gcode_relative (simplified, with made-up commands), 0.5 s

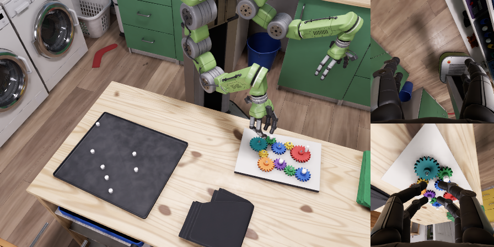R 518 -161 110, 38 3 -93, -7 100 0, 21, tips 18 -17 147, 18 19 147, -18 17 147, -18 -17 147. L 397 351 97, 0 0 -100, 0 -100 0, 126, tips 18 74 147, 18 -74 147, -18 -74 147, -18 74 147. Base. Camera 1037 -808 1148, -55 30 -78, 52 85 -4

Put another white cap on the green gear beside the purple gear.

T1 G91 G1 X-49.0 Y-105.6 Z1.1 A0.1 B1.7 C-16.0 S22.0
T1 M100 (index) 0.0 -1.5 -0.8
T2 G91 G1 X0.0 Y-0.4 Z0.2
